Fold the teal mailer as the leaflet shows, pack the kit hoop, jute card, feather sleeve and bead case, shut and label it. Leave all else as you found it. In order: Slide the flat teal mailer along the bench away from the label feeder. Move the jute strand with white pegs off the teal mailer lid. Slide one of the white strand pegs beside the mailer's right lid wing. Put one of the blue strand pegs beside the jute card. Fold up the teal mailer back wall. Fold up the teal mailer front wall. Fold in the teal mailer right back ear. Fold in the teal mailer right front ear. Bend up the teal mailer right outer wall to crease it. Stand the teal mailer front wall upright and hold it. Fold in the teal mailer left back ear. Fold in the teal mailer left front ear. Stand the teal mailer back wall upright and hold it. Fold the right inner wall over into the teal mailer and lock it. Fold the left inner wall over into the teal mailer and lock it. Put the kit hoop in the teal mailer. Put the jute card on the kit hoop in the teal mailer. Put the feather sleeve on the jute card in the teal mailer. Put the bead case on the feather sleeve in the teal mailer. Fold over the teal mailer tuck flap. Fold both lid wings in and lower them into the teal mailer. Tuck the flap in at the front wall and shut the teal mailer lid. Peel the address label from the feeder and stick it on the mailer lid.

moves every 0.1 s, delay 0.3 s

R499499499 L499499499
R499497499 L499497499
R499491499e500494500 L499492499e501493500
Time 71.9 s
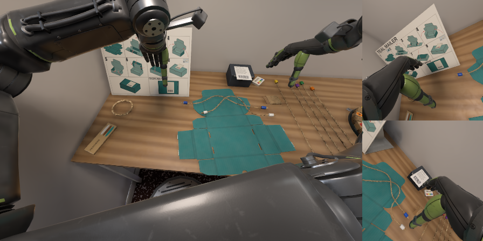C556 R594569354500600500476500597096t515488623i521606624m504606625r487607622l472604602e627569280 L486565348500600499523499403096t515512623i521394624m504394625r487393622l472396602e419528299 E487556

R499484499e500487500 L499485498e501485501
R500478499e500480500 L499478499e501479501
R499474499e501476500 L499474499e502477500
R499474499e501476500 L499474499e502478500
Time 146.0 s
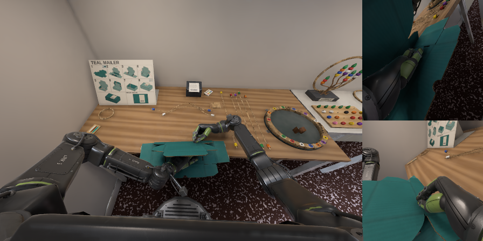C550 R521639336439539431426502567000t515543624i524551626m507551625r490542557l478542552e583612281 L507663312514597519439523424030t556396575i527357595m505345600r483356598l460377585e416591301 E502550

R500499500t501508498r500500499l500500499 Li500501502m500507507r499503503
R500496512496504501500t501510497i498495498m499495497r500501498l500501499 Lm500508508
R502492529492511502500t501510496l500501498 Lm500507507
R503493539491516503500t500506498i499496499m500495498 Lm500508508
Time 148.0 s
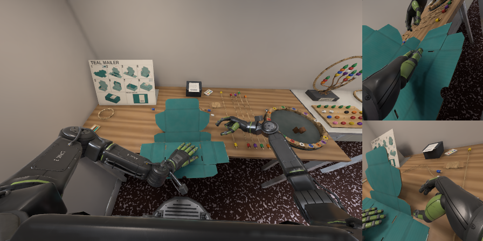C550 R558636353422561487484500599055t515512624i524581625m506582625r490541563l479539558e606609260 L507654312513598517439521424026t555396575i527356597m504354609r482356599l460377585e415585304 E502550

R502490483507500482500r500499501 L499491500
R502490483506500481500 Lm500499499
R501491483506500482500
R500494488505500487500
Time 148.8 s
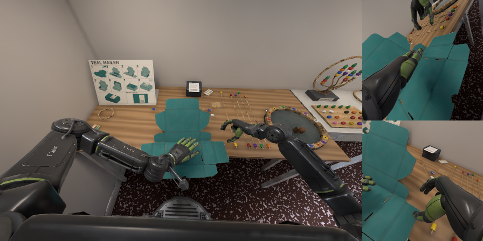C550 R561631341457590500481491598057t515510624i524583625m506583625r490540566l478539560e618600249 L507645313513598516439521424030t555396575i527356597m504346602r482355598l460377585e414580306 E502550

hold
B498499501
B488496506
B474491513
B461487518
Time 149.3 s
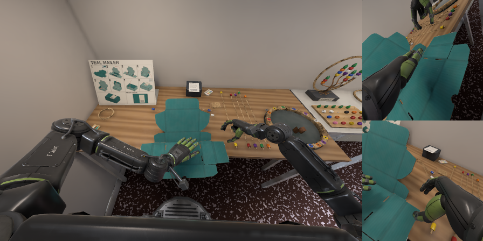C550 R561631341457590500481491598057t515510624i524583625m506583625r490540566l478539560e619600249 L507645313513598516439521424030t555396575i527356597m504346602r482355598l460377585e414580306 E502550

B457485520
B460486519
B473490513
B489496505
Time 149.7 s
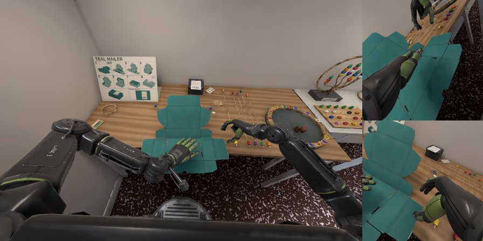C550 R561631340457590500481491598057t515510624i524583625m506583625r490540566l478539560e620600245 L507645311513598516439521424030t555396575i527356597m504346602r482355598l460377585e414581301 E502550

hold
hold
hold
hold
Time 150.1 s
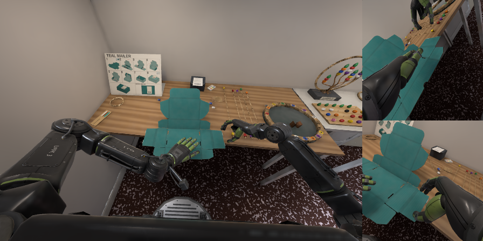C550 R561631343457590500481491598057t515510624i524583625m506583625r490540566l478539560e617601253 L506645314513598517439521424030t555396575i527356597m504346602r482355598l460377585e413580309 E502550

hold
hold
hold
hold
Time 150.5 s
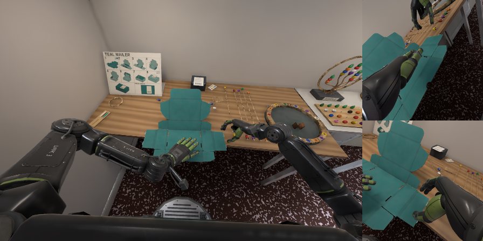C550 R561631341457590500481491598057t515510624i524583625m506583625r490540566l478539560e619600249 L507645312513598516439521424030t555396575i527356597m504346602r482355598l460377585e414580305 E502550

hold
Lt501500500
Lt516511504i499502502m500502501
Lt530540518i497507506m500505503r501500500l501500500
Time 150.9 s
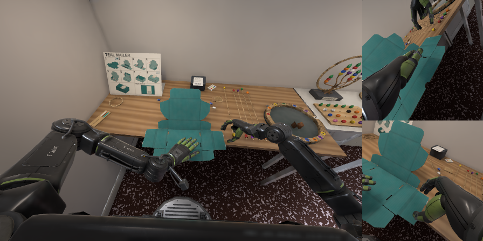C550 R561631341457590500481491598057t515510624i524583625m506583625r490540566l478539560e618600249 L507645313513598516439521424030t555396575i527356597m504346602r482355598l460377585e414580306 E502550

Lt520574534i495511509m500515506r503506504l504499500
Lt485598537m500519505r505512506l507498499
Lt441600519i497507504m500513501r504512505l508498498
Lt438571499
